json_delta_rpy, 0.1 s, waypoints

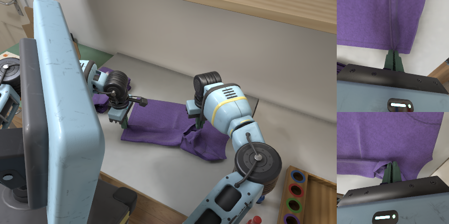R 613 -203 61, -1 0 -100, 54 -84 -1, 3. L 514 71 39, 0 0 -100, -99 -12 0, 3. Base. Camera 55 -296 743, 62 25 -74, 39 -92 2

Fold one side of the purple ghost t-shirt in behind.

{"right": {"position": {"x": -0.2, "y": -0.4, "z": 0.0}, "rotation": {"roll": 0.0, "pitch": -0.1, "yaw": -0.1}, "grip": 0.00}, "left": {"position": {"x": -0.2, "y": -0.1, "z": 0.3}, "rotation": {"roll": 0.1, "pitch": 0.2, "yaw": -0.2}, "grip": 0.05}, "base": {"forward": -0.1, "left": 0.1, "turn_left": 0.0}}
